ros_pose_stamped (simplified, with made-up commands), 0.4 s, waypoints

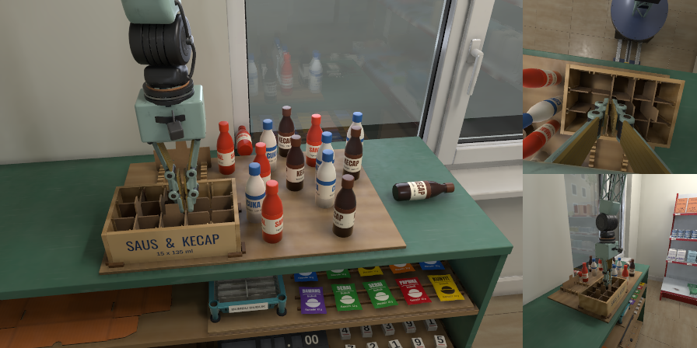R 675 -160 100, 0 0 -100, 0 100 0, 5. Base. Camera -77 -256 647, 83 -7 -55, -10 -99 -2
pose: {position: {x: 0.6750, y: -0.1600, z: 0.0996}, orientation: {x: 0.000, y: -1.000, z: 0.001, w: 0.001}}
gripper: {position: 0.0050}
base: {forward: 0.0000, left: 0.0000, turn_left: 0.000}

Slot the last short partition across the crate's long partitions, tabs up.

pose: {position: {x: 0.6750, y: -0.1599, z: 0.1021}, orientation: {x: 0.000, y: -1.000, z: 0.001, w: 0.002}}
gripper: {position: 0.0160}
